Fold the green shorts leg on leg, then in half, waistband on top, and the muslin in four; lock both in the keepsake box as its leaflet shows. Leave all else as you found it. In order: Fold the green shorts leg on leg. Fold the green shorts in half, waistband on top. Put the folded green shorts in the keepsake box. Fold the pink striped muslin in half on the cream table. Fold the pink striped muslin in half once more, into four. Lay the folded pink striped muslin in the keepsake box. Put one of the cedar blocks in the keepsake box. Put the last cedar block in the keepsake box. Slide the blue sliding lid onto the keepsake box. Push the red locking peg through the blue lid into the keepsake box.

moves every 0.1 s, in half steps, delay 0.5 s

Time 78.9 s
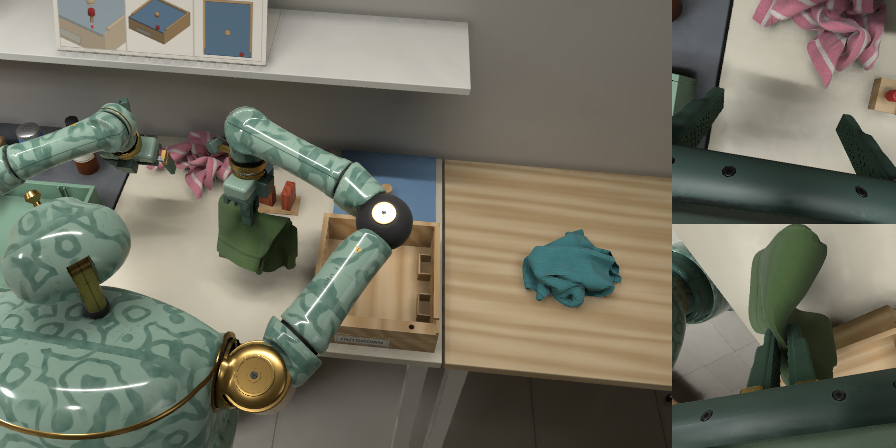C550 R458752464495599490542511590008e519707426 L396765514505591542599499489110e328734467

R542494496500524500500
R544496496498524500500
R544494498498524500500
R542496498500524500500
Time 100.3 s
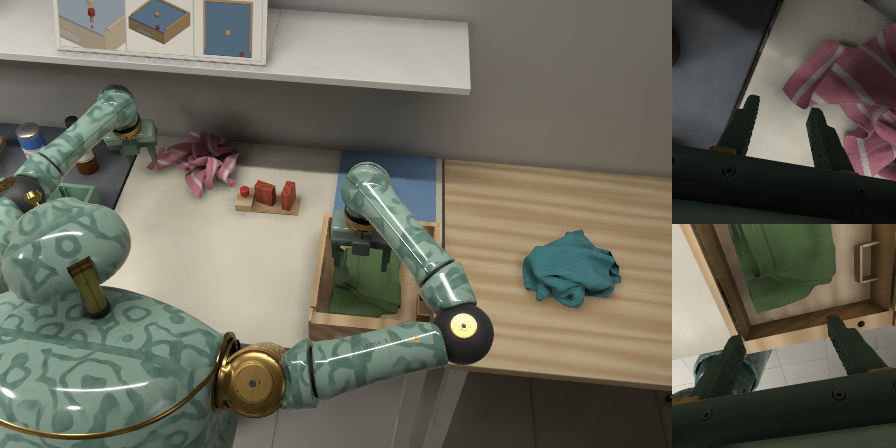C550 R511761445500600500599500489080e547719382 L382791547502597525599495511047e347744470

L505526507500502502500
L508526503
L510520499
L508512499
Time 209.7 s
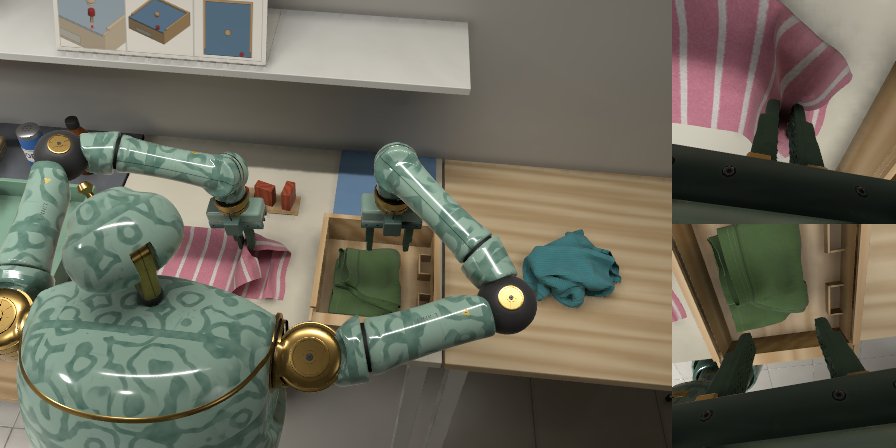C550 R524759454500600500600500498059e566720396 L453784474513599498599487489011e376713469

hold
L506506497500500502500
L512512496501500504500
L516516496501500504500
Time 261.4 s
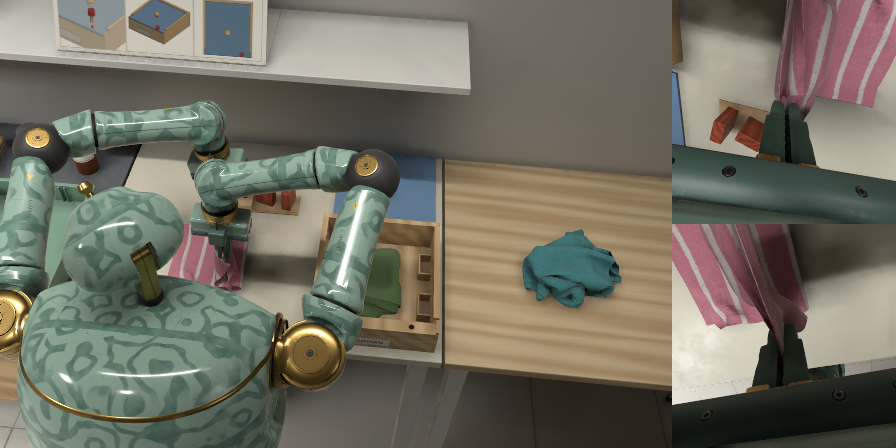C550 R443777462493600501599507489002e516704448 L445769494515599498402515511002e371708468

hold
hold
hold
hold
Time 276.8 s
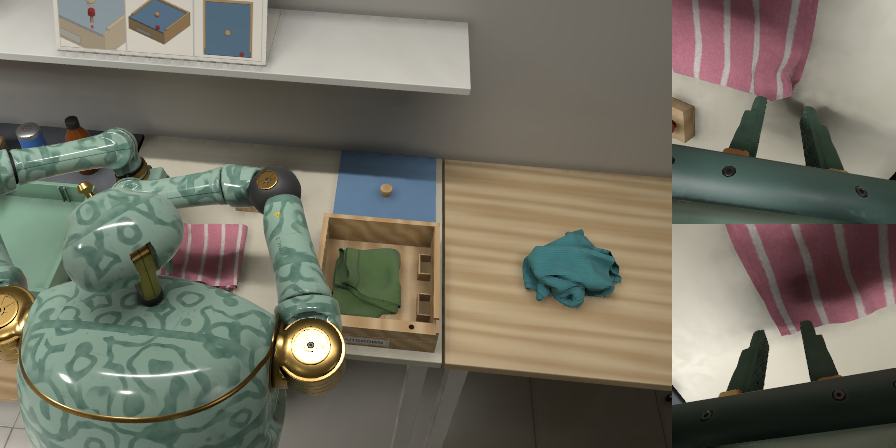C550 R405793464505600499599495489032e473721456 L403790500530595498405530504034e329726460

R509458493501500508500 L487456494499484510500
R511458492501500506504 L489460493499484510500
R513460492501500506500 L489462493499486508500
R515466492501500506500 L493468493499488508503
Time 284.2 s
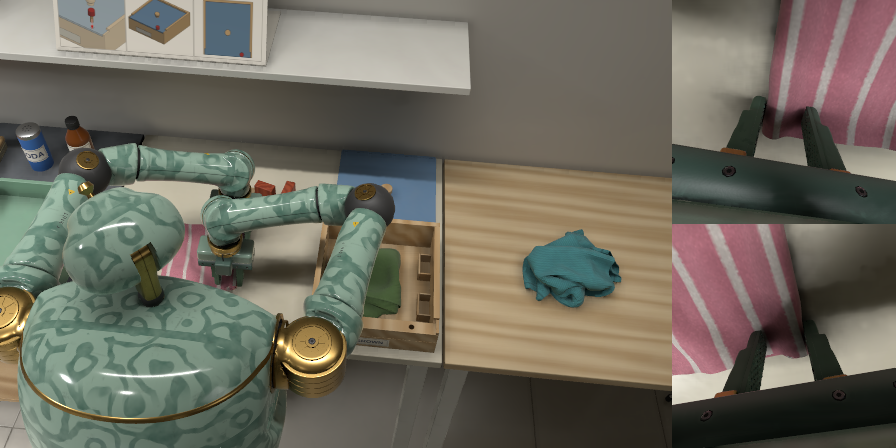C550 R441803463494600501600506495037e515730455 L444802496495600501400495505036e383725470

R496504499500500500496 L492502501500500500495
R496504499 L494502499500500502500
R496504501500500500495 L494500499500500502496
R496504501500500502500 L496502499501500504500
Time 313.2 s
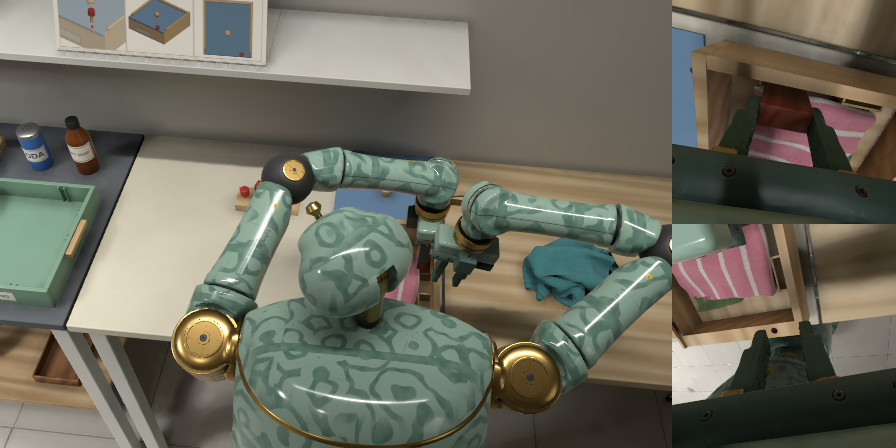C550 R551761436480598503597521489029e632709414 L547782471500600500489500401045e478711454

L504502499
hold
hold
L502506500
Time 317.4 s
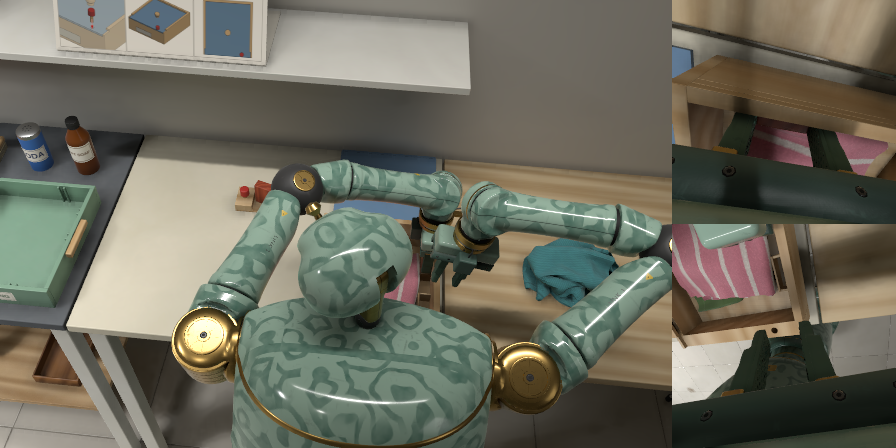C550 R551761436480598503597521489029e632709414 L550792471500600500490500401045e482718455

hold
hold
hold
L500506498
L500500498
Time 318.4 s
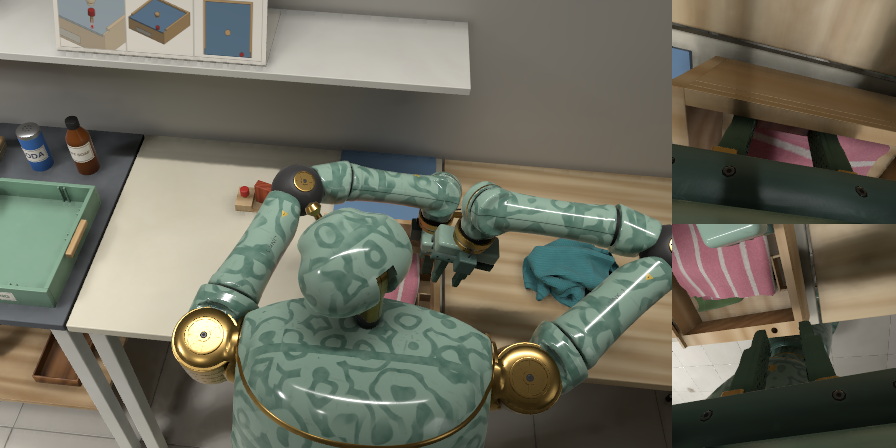C550 R551761436480598502597521489029e632709414 L550793471500600500490500401045e482719455

hold
hold
L500498500
L500496500
hold
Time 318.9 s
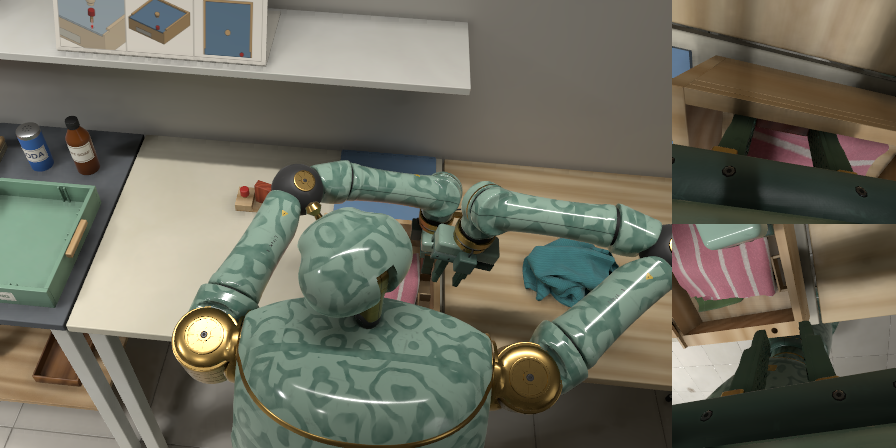C550 R551761436480598503597521489029e632709414 L550792471500600500490500401045e482719455

hold
L500498498
hold
hold
L500504500
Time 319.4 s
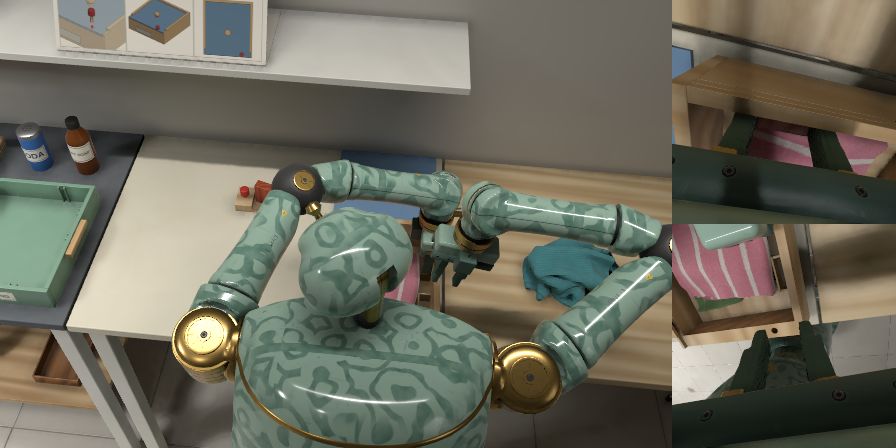C550 R551761436480598503597521489029e632709414 L550792471500600500490500401045e482718455

L500508500500500500510
L500506498500500500508
L500502498
hold
L498498500
L500486500
L500474498
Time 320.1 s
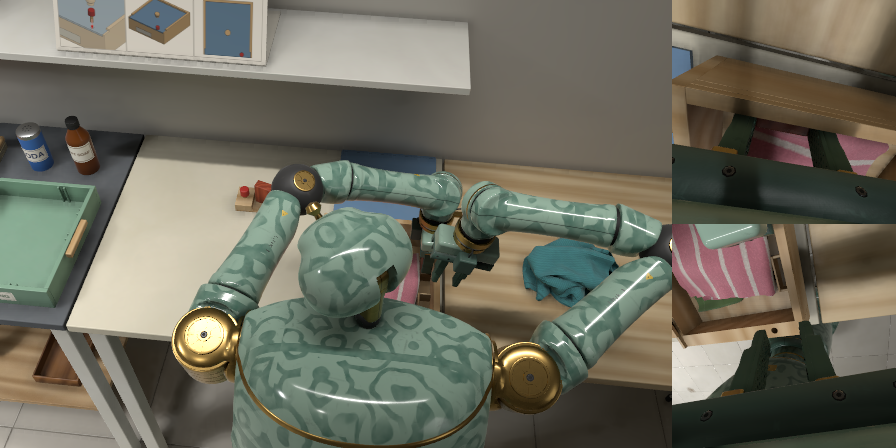C550 R551761436480598503597521489029e632709414 L550792471500600500490500401046e482719455

L500468498
L500470498e499480496
L500482500e499486496
Le499490496
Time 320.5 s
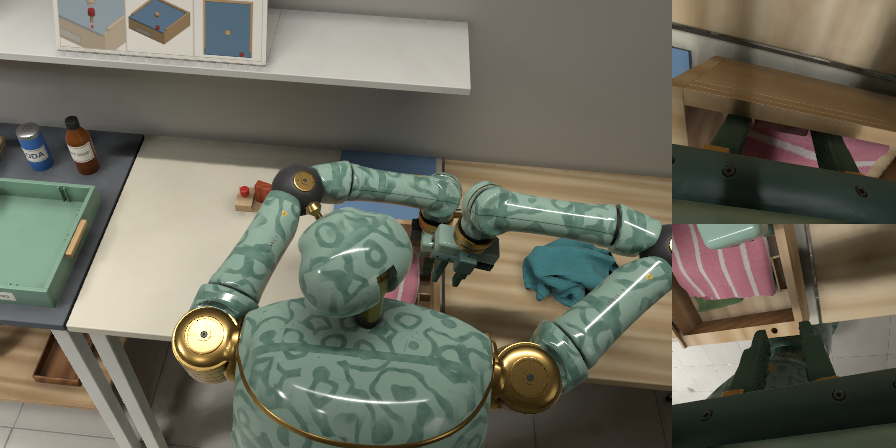C550 R551761436480598503597521489029e632709414 L549792471500600500490500401053e482719455

hold
L500498498500500500462
hold
hold
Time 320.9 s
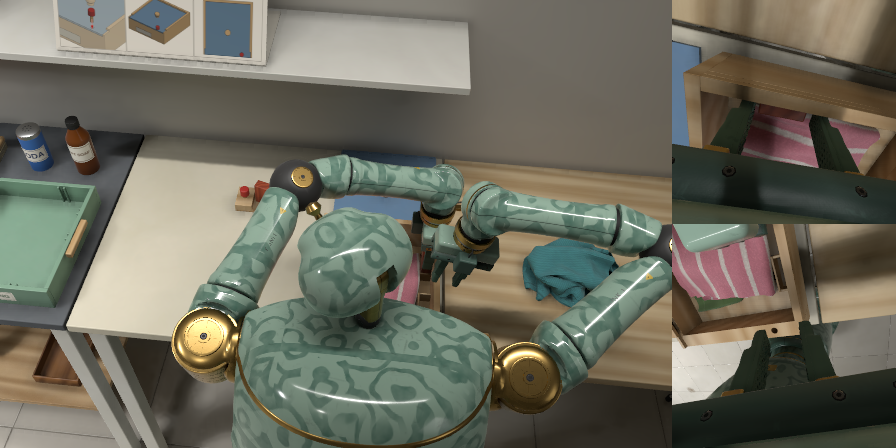C550 R551761436480598502597521489029e632709414 L550786471500600500490500401053e482716454

hold
L500500500
L500504500
L500506498
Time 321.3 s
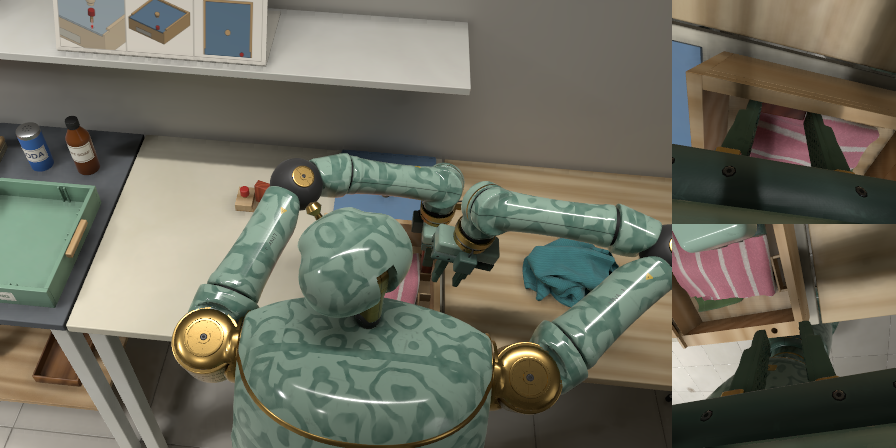C550 R551761436480598502597521489029e632709414 L550786471500600500490500401026e482714454

L500504498
hold
hold
L498508500
L498512500
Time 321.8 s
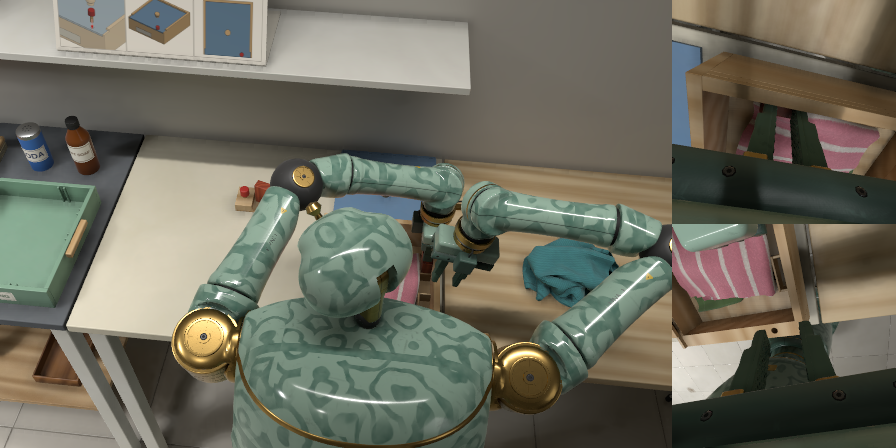C550 R551761436480598503597521489029e632709414 L550787471500600500490500401015e482715454

hold
hold
L500514498
L500518498
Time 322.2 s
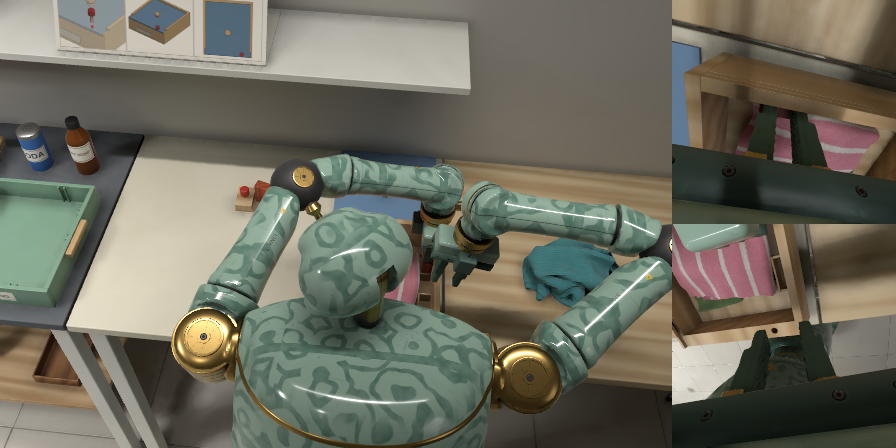C550 R551761436480598503597521489029e632709414 L550787471500600500490500401015e482715454

hold
hold
L500522498
L500524498
L500526498
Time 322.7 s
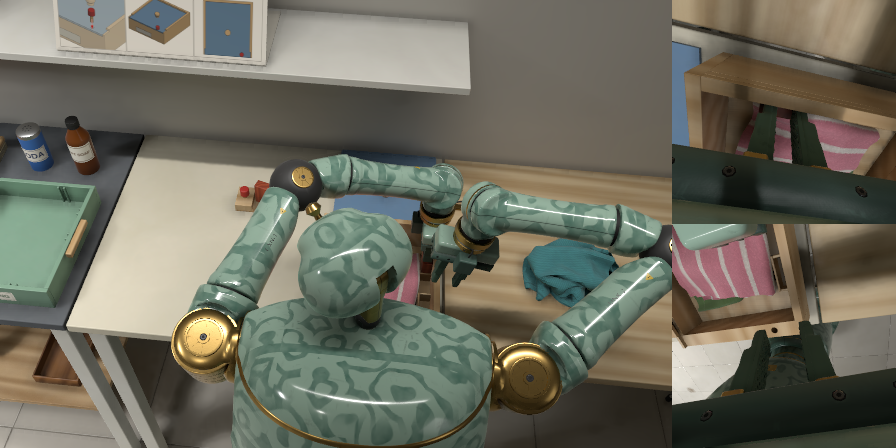C550 R551761436480598503597521489029e632709414 L550787471500600500490500401015e482715454

hold
hold
L500528500
L500530500
L500532498
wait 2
L500534498
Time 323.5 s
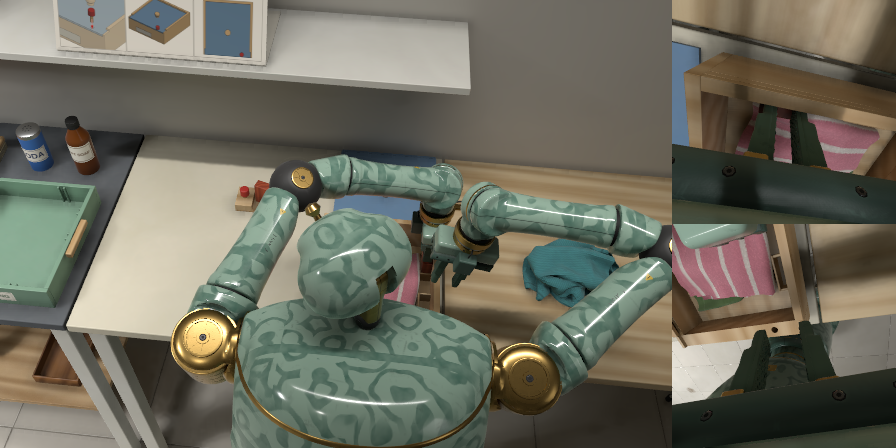C550 R551761435480598503597521489029e632709414 L550787471500600500490500401014e482715454

L500536498
hold
hold
L502502502500500500500
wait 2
L498502498
hold
L498490500
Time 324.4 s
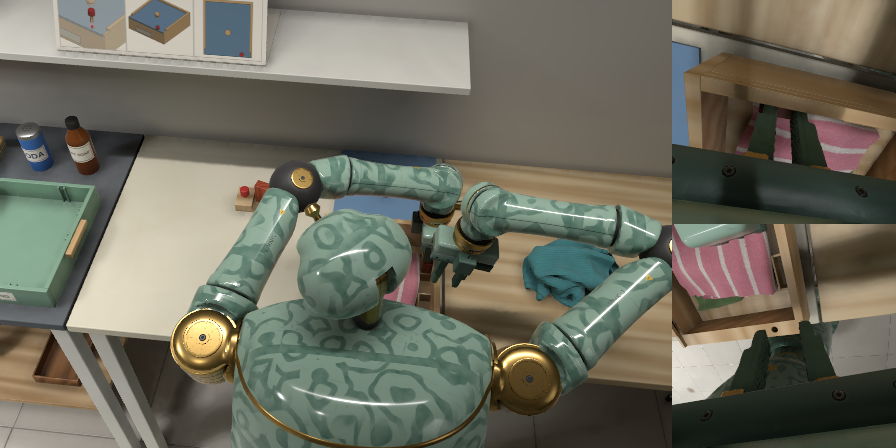C550 R551761435480598503597521489029e632709414 L550787471501600499490500401015e482716454

L494468499500500502500e492492501
L488450498502498502503e484482502
L478450501502492502500
L463458507500486500505
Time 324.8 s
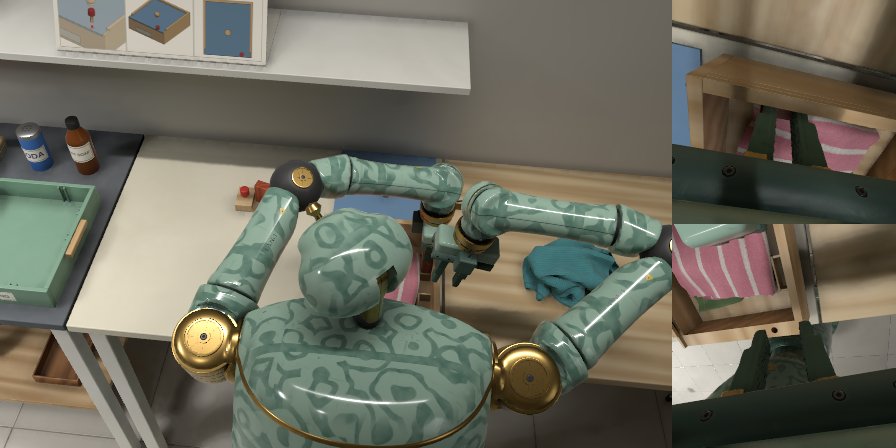C550 R551761436480598503597521489029e632709414 L550787471501600500490500401015e482716454

L445462511498482500500
L431470515500478500504
L425482516500476500500
L424494518500474500504
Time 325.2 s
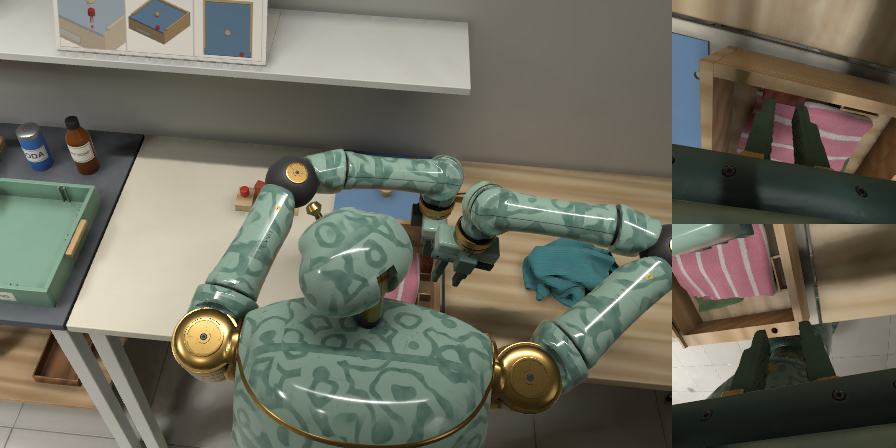C550 R551761436480598503597521489029e632709414 L548780471500600500491500400018e480713455

L422498520498472500500
L418500523498472502504
L414502523500470502500
L413502526500470500505e433486495
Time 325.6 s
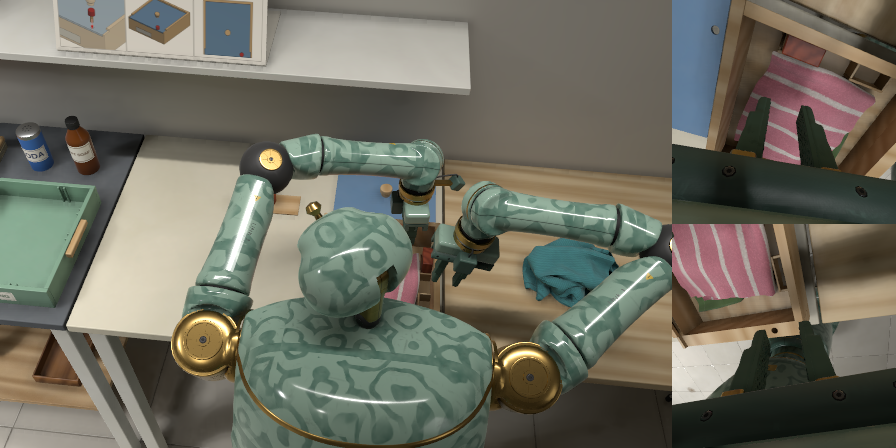C550 R551761436480598503597521489029e632709414 L536773474500600501505501400027e469706456

L411502528500470500500
L413502530500470500504
L415504531500468502500
L422504533500468502504
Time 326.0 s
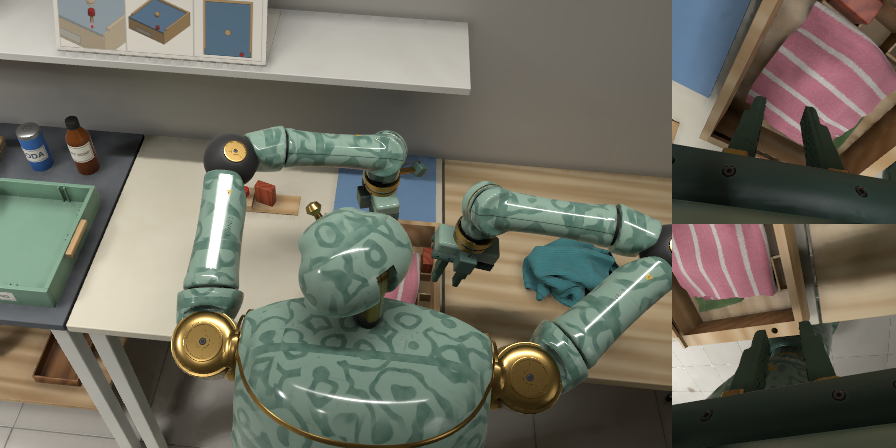C550 R551761436479598503597521489029e632709414 L520772478500600500525500403035e454703457

L426506534500470500500
L428512538500470500503
L431518541500468502500
L437522543500470502503
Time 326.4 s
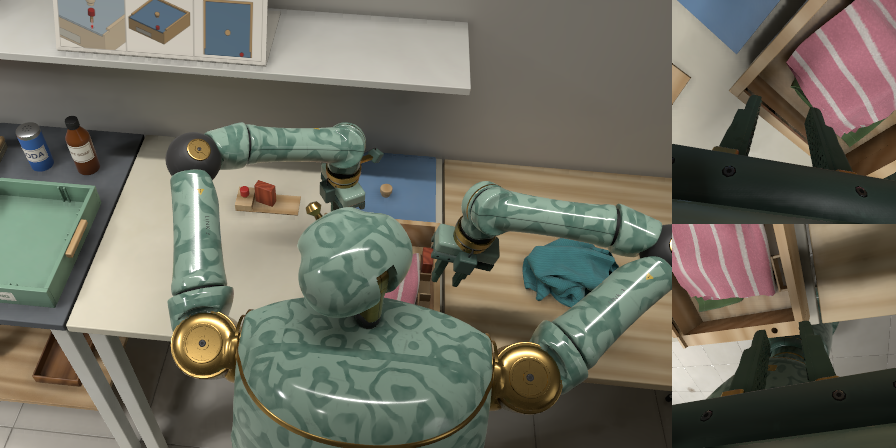C550 R551761436479598503597521489029e632709414 L501773484500600500546500411044e439701455

L441522544500472500500
L445522546502472500503e478530503
L448520547502472500500e480534505
L452518547500474502500e493528507
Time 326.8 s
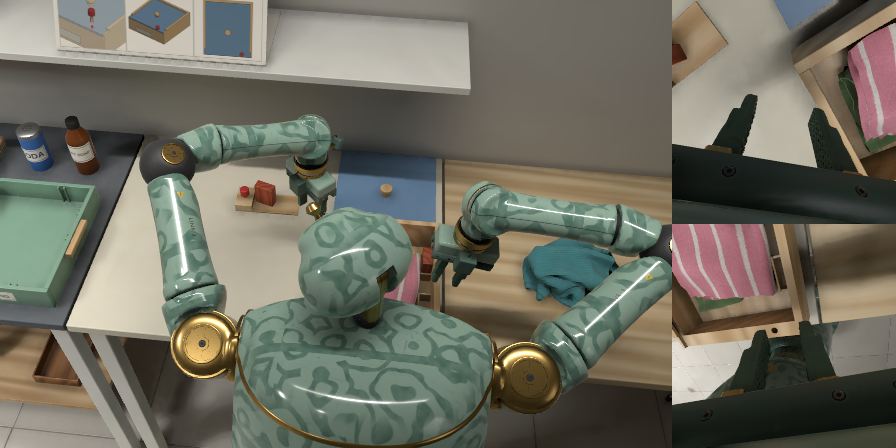C550 R551761436480598503597521489029e632709414 L485775492500600500565500424051e428703453

L456512546500478502500e503518508
L462510549502482500500
L466506551502484500500
L470506550500486500500e514534512
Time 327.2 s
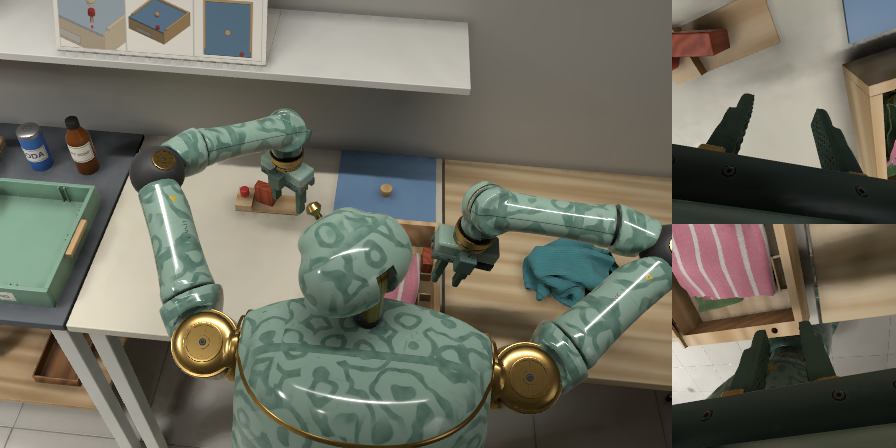C550 R551761436480598503597521489029e632709414 L473780502500600500580500440057e423707453

L472506550500486500500
L479506537502490502500
L490502517502496502500
hold
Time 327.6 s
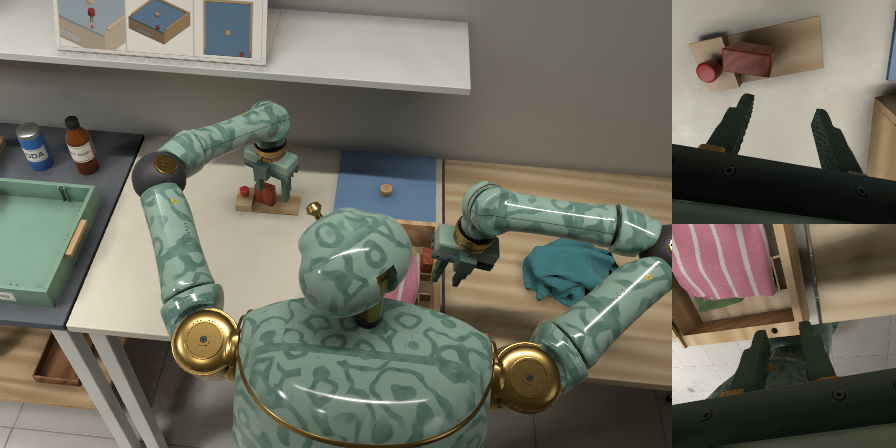C550 R551761436480598503597521489029e632709414 L464783512500600500588500453057e422713455

hold
hold
L500504502500500500497
L503508504500500500494
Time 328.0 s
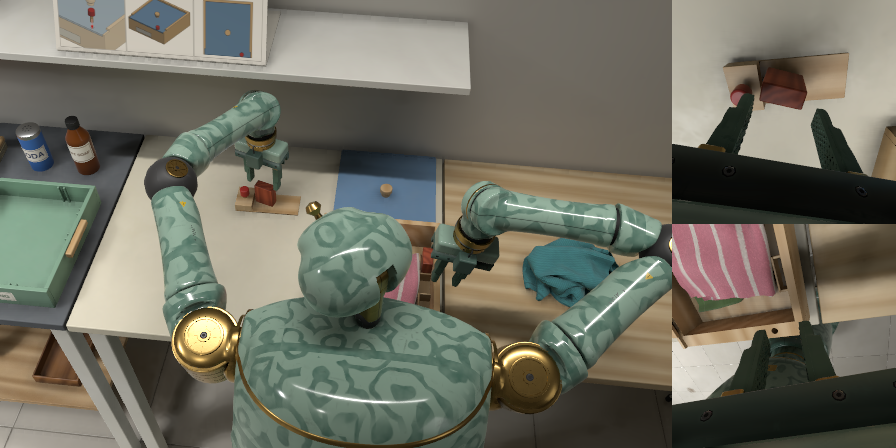C550 R551761436480598503597521489029e632709414 L459784521500600500592500461057e426718458

L503510506
L503510506
hold
hold
hold
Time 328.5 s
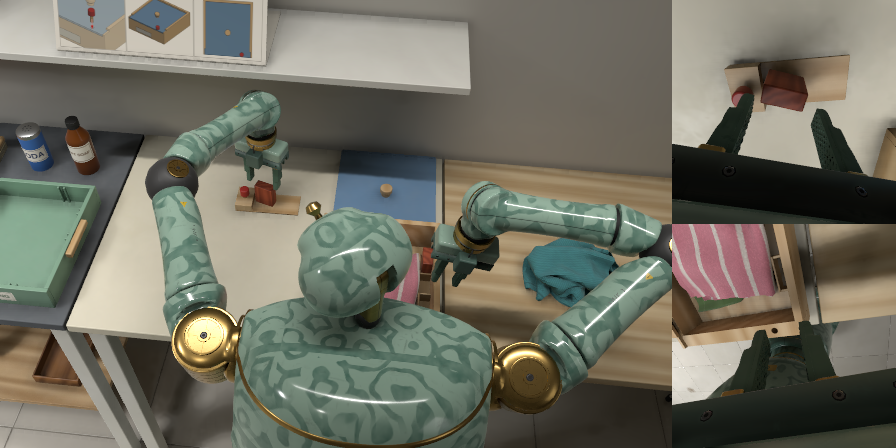C550 R551761436480598503597521489029e632709414 L459785522500600500592500461057e427719458

L500508498
L500516498
L498520498
L498516500
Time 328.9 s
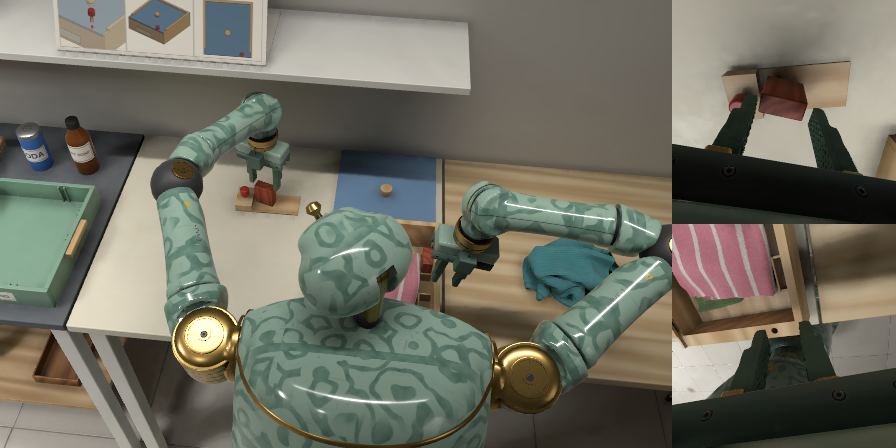C550 R551761436480598503597521489029e632709414 L459787523499600500592500461051e428721459

L500514500
L502510498
hold
hold
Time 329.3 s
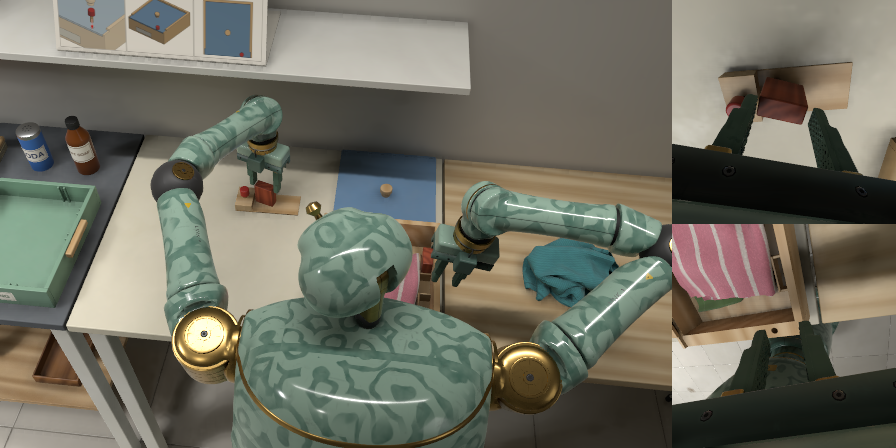C550 R551761436480598503597521489029e632709414 L459789523499600500592500461051e428721459

hold
L500498500500500500492
hold
hold
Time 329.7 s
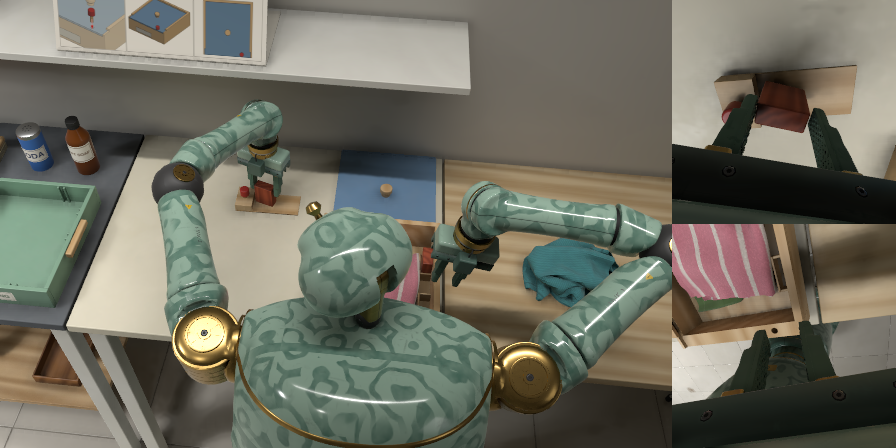C550 R551761436480598503597521489029e632709414 L459792523500600500592500461051e428723459

hold
L500500498500500500490
L500500498500500500490
L500500498500500500490
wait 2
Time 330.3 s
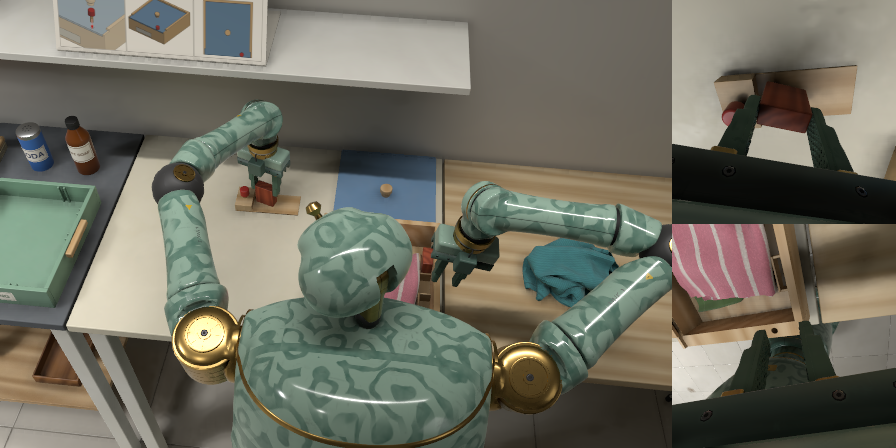C550 R551761436480598503597521489029e632709414 L459792523500600500592500461045e428723459

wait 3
R517500506502500498500 L502478498
R534500512506500497503 L503458496
R543500517508502497500 L511454489500506500500
R545500518507502495500 L517464478500512500500
R548498524507500495500 L525474462500516500500
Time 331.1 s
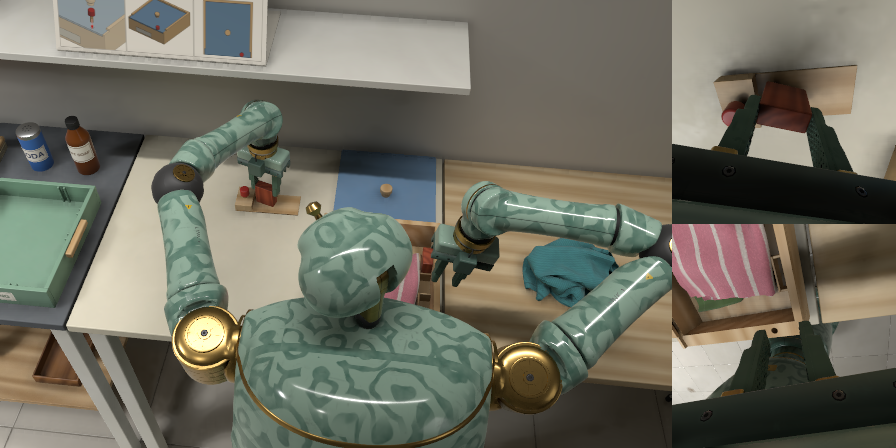C550 R551761436480598503597521489029e632709414 L459792523500600500592500461045e428723459

R550498526509500495503 L532476449500518500500e480468486
R550498528511502494500 L537478441500520500500e480468485
R549498532511502492500 L538478436498522498500
R545500536509500493500 L536474437498524498500
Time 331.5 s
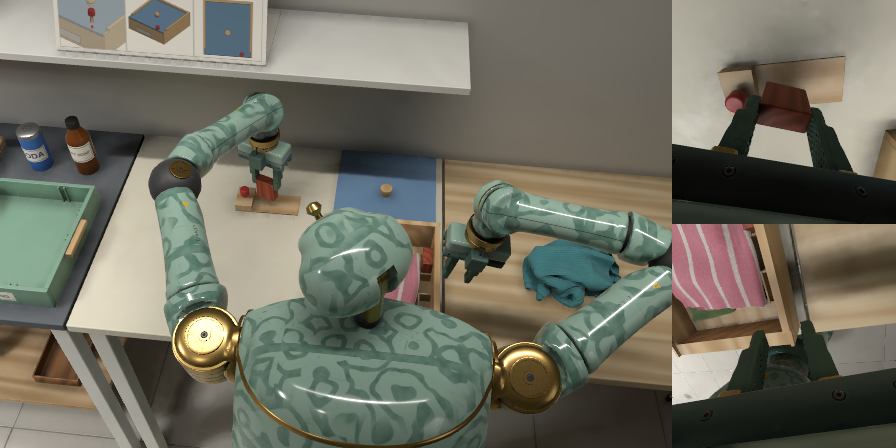C550 R558761439481598506598519489032e635711410 L461785521499600500591501458045e427720459

R541500539509502495504 L534470439498524500500
R540498541511502494500 L534466437498526500500
R536498542511502492500 L534466433498528500500
R530500544509500493500 L534468435500528500500
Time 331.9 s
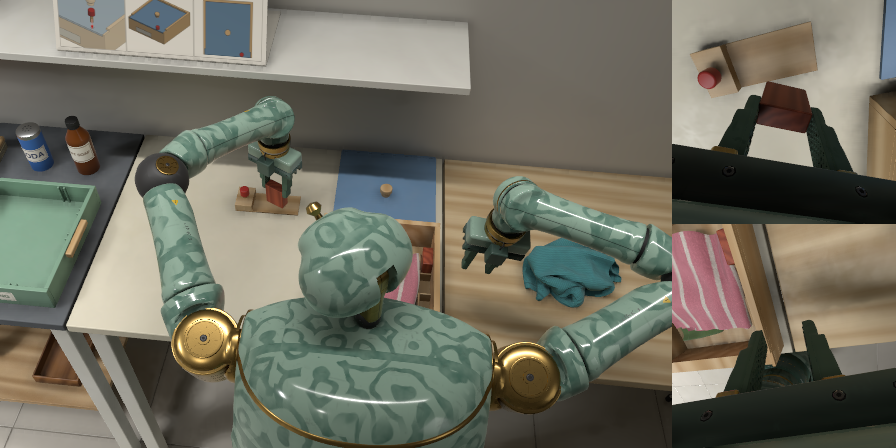C550 R568761445485598513598517490035e639715403 L468780510499600501584501446045e423714456

R526502547507500495504 L536470437500528500500
R527504549505502495500 L540476436498528500500
R525504551505502495500 L544482438498530500500
R521506550505500495500 L549490441498528498500
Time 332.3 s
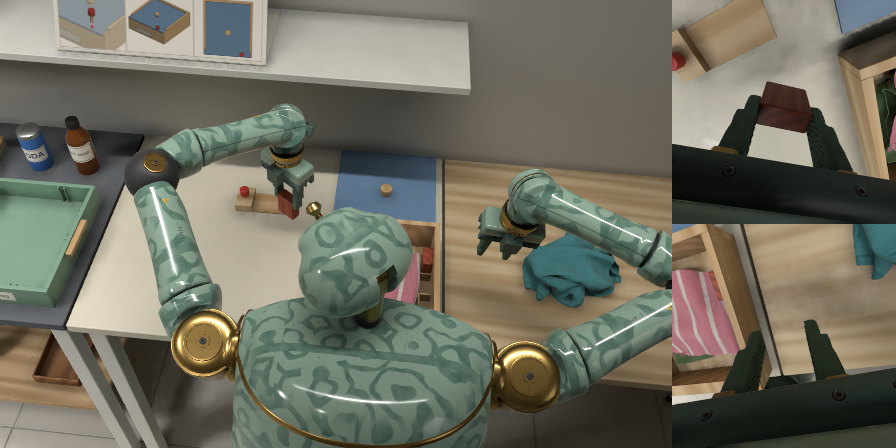C550 R577761453489597520599513490039e641717400 L475774497500600500573501431045e420709453

R519508550506500497504 L555496442498528498500
R519508550506500497500 L561498442498526500500
R519508550505502495500 L565498443500526500500
R514508549 L569496444500526500500
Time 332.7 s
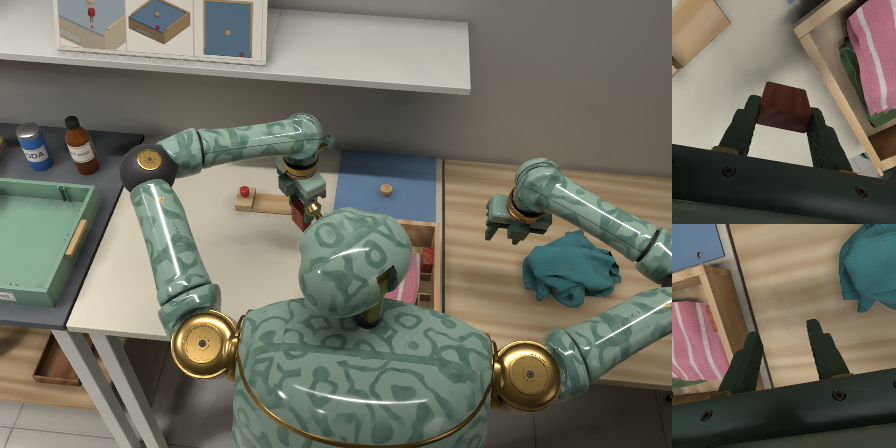C550 R583762464493597524599510490043e641719402 L483768484499600501557501418045e420704451

R510508547504500497500 L571498444500526498500
R508508543506500497500 L574498448500526498500e564488508
R507506537506500497503 L572500450500526500500
R505502522 L571498454498526500500
